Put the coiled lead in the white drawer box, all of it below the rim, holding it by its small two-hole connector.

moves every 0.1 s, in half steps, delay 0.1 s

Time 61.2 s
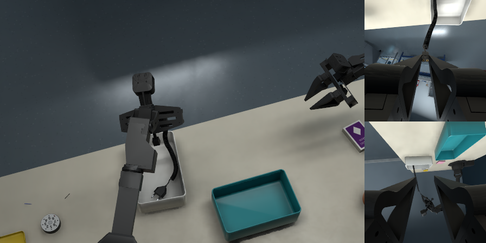C557 R576836475421549465540499408030 L478811452511578562401516497011

L452552546483432458500
L451556538486430460500
L447558524486430462500
L445558512488428463500
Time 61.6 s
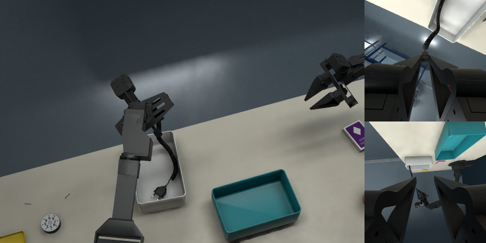C557 R576836475421549465540499408030 L472822459508583556414533462011

L443566497486428464500
L445578484486428464500
L455584470485430466500
L469586458485430468500
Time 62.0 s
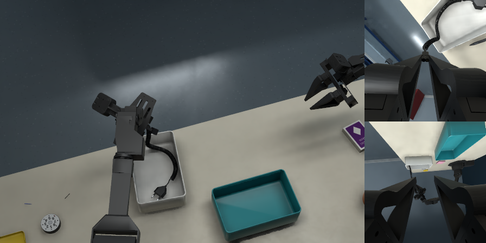C557 R576836475421549465540499408030 L464834461504587550445543429011

L492582445487436470500
L507574438490442473500
L519566436494452477500
L527564437495460483500
